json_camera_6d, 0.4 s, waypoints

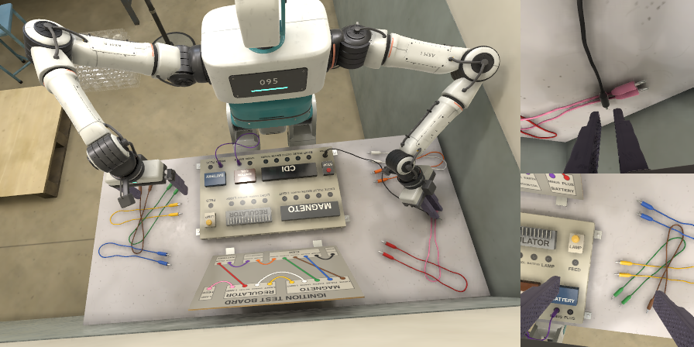R -283 53 821, 9 36 93, -99 9 6, 128. L 572 123 942, 66 60 44, 55 -79 26, 18. Base. Camera 1017, -9 -36 -93
{"right": {"position": [-0.283, 0.053, 0.821], "rotation": [0.062, 0.928, -0.367, -0.994, 0.089, 0.057], "gripper": 0.128}, "left": {"position": [0.572, 0.123, 0.942], "rotation": [-0.509, -0.068, 0.858, 0.548, -0.794, 0.262], "gripper": 0.018}, "base": [0.000, 0.000, 0.000]}

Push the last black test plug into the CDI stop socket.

{"right": {"position": [-0.283, 0.053, 0.821], "rotation": [0.062, 0.928, -0.367, -0.994, 0.089, 0.057], "gripper": 0.128}, "left": {"position": [0.561, 0.128, 0.966], "rotation": [-0.509, -0.069, 0.858, 0.548, -0.795, 0.261], "gripper": 0.018}, "base": [0.000, 0.000, 0.000]}
